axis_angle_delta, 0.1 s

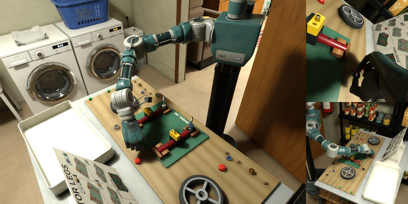R 647 -205 29, 0 0 -100, 65 76 0, 7, tips 18 31 107, 18 62 108, 7 43 67, -10 40 59, -21 40 54. Base. Camera 1060 118 703, -67 -39 -64, -47 88 -5

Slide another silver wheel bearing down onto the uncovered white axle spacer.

position: -2.2 0.0 4.0; rotation: 0.03 0.03 -1.00 2.0; gripper: 0.0; thumb: 0.0 1.1 -0.6; index: 0.2 -1.3 -0.7; middle: 0.0 0.0 -0.2; ring: 0.0 0.1 -0.2; little: 0.0 0.1 -0.1
base: 0.0 0.0 0.0
